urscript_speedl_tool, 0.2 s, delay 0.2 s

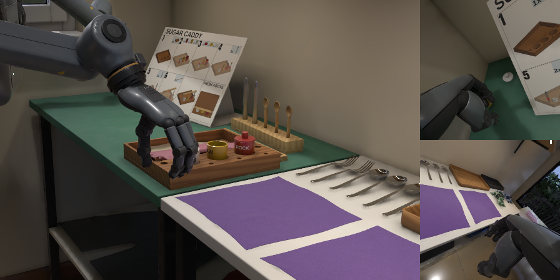R -70 308 893, 0 100 0, 88 0 -48, 55, tips 16 11 124, 27 82 125, 6 83 125, -16 83 121. L -320 341 2044, -3 100 -5, -38 -6 -92, 22, tips 17 -28 123, 25 -66 124, 6 -66 125, -13 -41 67. Base. Camera 1264, 0 29 96, 100 -2 0

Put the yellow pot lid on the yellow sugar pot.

speedl(in_tool([0.000, 0.000, 0.000, 0.00, 0.00, 0.00]), a=5) # right
rq_move(107) # right
set_thumb([0.000, 0.000, 0.000]) # right
set_index([0.000, 0.000, 0.000]) # right
set_middle([0.000, 0.000, 0.000]) # right
set_ring([0.000, 0.000, 0.000]) # right
speedl(in_tool([-0.065, -0.166, 0.082, 0.18, -0.05, -0.38]), a=5) # left
rq_move(197) # left
set_thumb([0.000, 0.000, 0.000]) # left
set_index([0.000, 0.000, 0.000]) # left
set_middle([0.000, 0.000, 0.000]) # left
set_ring([0.000, 0.000, 0.000]) # left
set_base([0.000, 0.000, 0.00])
